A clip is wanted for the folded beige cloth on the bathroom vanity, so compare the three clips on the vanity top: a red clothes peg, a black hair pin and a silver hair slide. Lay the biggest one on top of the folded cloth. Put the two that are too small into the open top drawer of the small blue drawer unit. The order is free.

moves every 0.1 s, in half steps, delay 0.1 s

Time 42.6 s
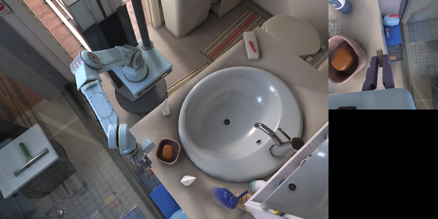C570 R463714265537582456424500435011e407672359

R433536447500502507500e481540462
R432558445502502510500e484546457
R442576453505500511500e492548457
R456592465509500513500e500546458
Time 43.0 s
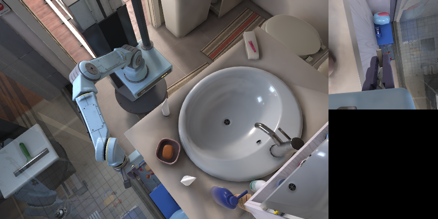C570 R449722254532584457423496436011e403680352

R468604476513502515500e505544462
R484610487512500516500e511542463
R491614494513500515500e513542466
R499610498513500515500e519540467
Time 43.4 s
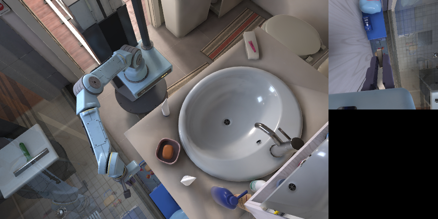C570 R442741248524590463424494436011e404690343

R500612500512502514500e519542467
R504610502509500509500e511546470
R506610501507500503500e502552472
R508610501506500498500e498556472
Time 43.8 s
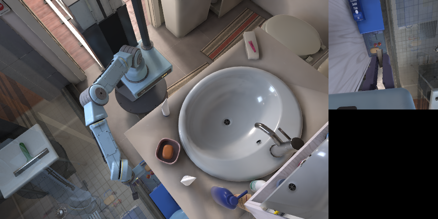C570 R441766248514595472424492435011e407700336

R510612503504500495500e495560472
R512608504504498495500e497562475
R515610504504498495500e500566476
R515610504502500496500e503570476
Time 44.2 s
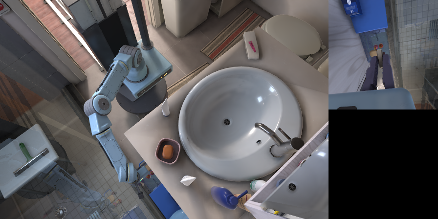C570 R443793248516596476425497434011e407713330

R513610505502500496500
R512608504504498495500
R513608501504498495500
R512608499499502496500e510586483
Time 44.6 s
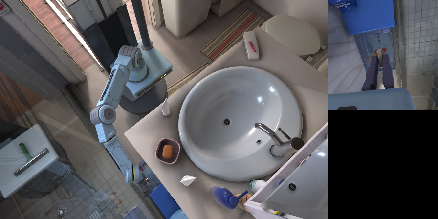C570 R446817249520596479425501434011e408729325

R512610496498504497500e512590489
R508600494495504496500
R507586493495502496500
R504566492496502498500
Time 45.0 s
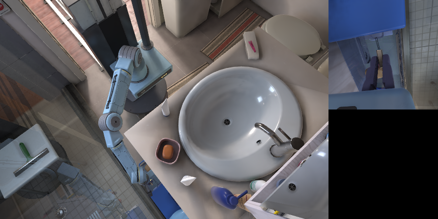C570 R448838248522595478424503435011e411748322

R504552495497502500500
R505538497
R505528497
R505524497
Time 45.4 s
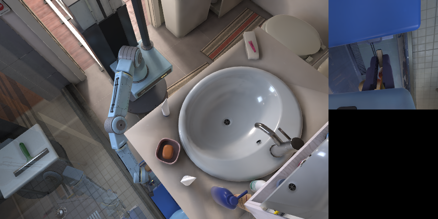C570 R450853246523594475423502436011e414759322

R502520496
R500514497
R500504500500500500510
R500500500500500500509
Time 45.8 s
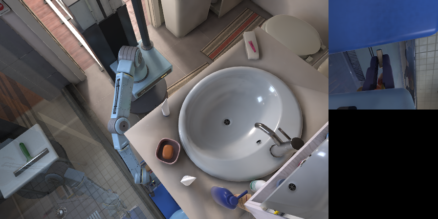C570 R450857246523594475423502436011e417764323

hold
hold
hold
hold
R498478504
